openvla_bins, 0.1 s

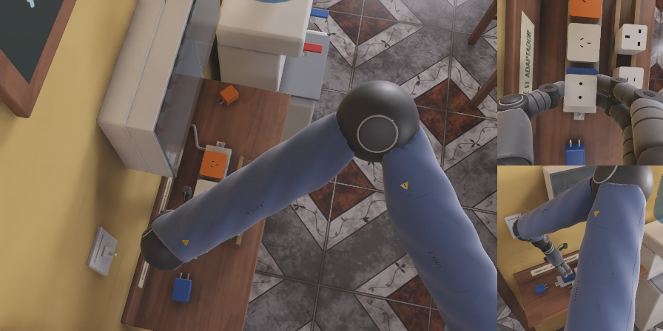R -134 136 1274, 8 3 100, 98 19 -9, 36, tips 0 -29 175, 15 29 177, -15 29 177. Base. Camera 2210, -1 -36 -93

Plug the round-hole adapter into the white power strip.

129 128 129 128 128 128 35 128 128 128 128 128 128 128 128 128 128 128 128
